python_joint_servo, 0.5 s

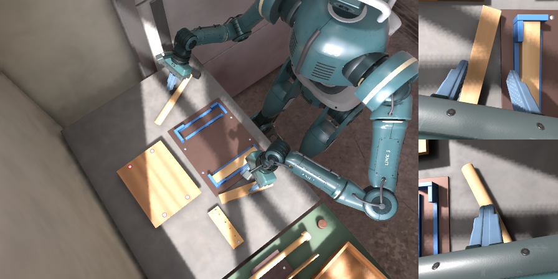R joints 4 27 8 120 32 -91 0, 458 -331 105, 54 8 -84, 14 -99 0, 0. L joints 55 45 -76 118 43 -78 -122, 446 137 75, 39 -10 -92, -24 -97 0, 57. Torso joints 444. Base. Camera 695 342 1185, -19 -34 -92, -81 59 -5
right.servo_j([0.072, 0.467, 0.146, 2.090, 0.554, -1.592, -0.008])
right.gripper.move(0.000)
left.servo_j([0.965, 0.780, -1.332, 2.056, 0.759, -1.358, -2.129])
left.gripper.move(0.057)
torso.move(0.444)
base.move(0.000, 0.000, 0.000)

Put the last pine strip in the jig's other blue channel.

left.servo_j([0.968, 0.836, -1.328, 2.055, 0.795, -1.301, -2.215])
left.gripper.move(0.060)
